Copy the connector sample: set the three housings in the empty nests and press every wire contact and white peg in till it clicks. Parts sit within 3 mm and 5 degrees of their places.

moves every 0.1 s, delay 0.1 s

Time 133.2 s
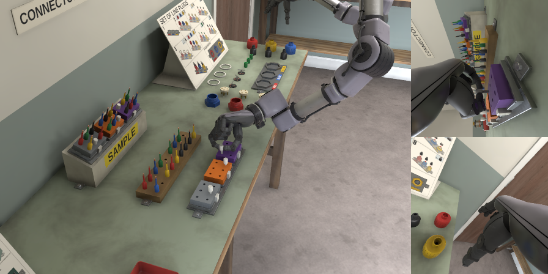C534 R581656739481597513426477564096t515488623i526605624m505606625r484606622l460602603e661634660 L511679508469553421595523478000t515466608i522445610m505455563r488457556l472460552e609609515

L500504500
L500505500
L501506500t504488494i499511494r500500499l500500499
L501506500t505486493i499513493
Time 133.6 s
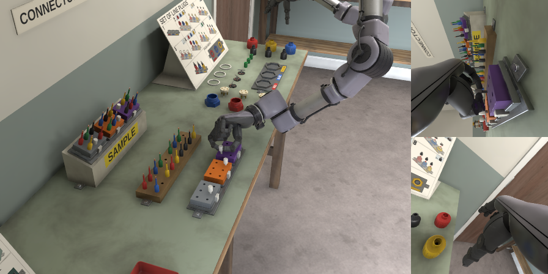C534 R581656738481597513426477564096t515488623i526605624m505606625r484606622l460602603e661633660 L511680508468553421595524478000t514465608i522445610m505455563r488457556l472460552e609610516

Lt506484492i499514492
Lt507483491i499516490
Lt507481489i499517488
Lt507480489i499518487
hold
L501501500
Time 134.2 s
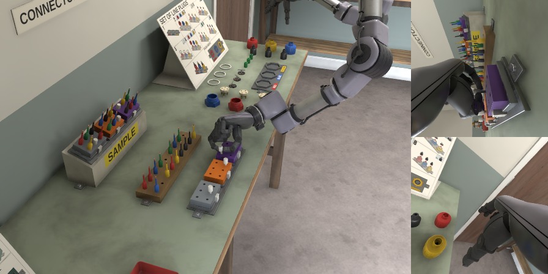C534 R581656738481597513426477564096t515488623i526605624m505606625r484606622l460602603e662634660 L511681508468553421595524478000t513465608i522446610m505455563r488457555l472460551e609611517

L501500500
hold
hold
Lt506485492i499515491
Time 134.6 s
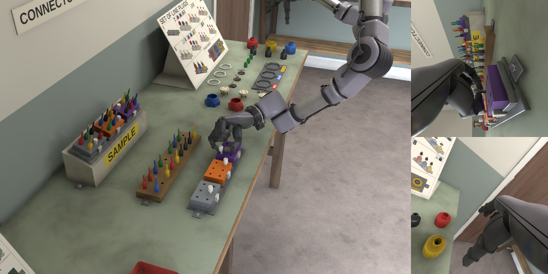C534 R581656739481597513426477564096t515488623i526605624m505606625r484606622l460602603e662634660 L511680509468553421595524478000t513465608i522445610m505455563r488457555l472460551e609610517

L501500500t502495497i500505497
L501499499t500501500i500499500
hold
L500500499t500501500i500499500
